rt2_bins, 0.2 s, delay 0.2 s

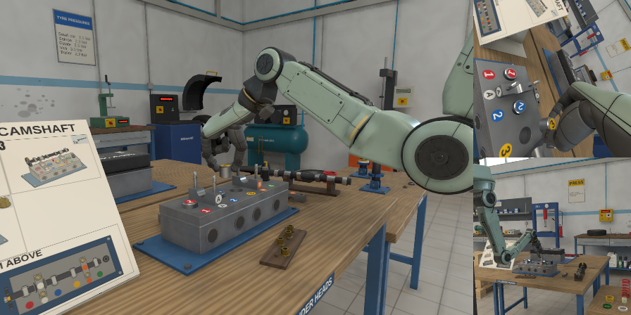R 635 129 994, 27 -24 -93, 67 74 0, 13, tips 19 34 148, 21 78 150, 8 53 77, -14 51 68. Camera 11 483 1138, 84 -52 -17, -53 -85 -1

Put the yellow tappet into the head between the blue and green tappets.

0 125 127 123 129 128 129 255 128 128 128 128 128 128 128 128 128 128 128 128
